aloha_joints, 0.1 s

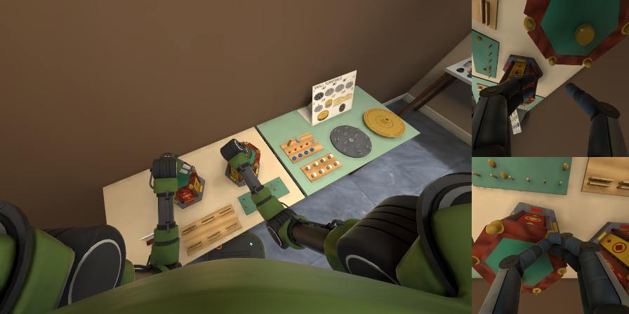R joints -29 8 94 -37 -97 -101, 491 -54 1021, -2 5 -100, -56 83 6, 0, tips 0 -7 144, 12 5 144, -12 5 144. L joints 1 -13 126 -17 -70 -122, 476 220 1100, 32 -27 -91, 64 77 0, 46, tips 0 32 146, 12 -31 146, -12 -31 147. Torso joints 834. Base. Head -3 60. Camera 93 -3 1824, 50 -3 -87, -5 -100 0
[0.020, -0.231, 2.203, -0.292, -1.224, -2.136, 0.36, 0.000, 0.032, 0.146, 0.012, -0.031, 0.146, -0.012, -0.031, 0.147, -0.511, 0.148, 1.635, -0.641, -1.689, -1.757, 0.00, 0.000, -0.007, 0.144, 0.012, 0.005, 0.144, -0.012, 0.005, 0.144, 0.834, 0.000, 0.000, 0.000, -0.054, 1.049]

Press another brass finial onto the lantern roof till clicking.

[0.019, -0.224, 2.201, -0.292, -1.231, -2.137, 0.37, 0.000, 0.032, 0.146, 0.012, -0.031, 0.146, -0.012, -0.032, 0.146, -0.509, 0.147, 1.611, -0.640, -1.673, -1.748, 0.00, 0.000, -0.005, 0.144, 0.012, 0.005, 0.145, -0.012, 0.004, 0.146, 0.833, 0.000, 0.000, 0.000, -0.054, 1.049]
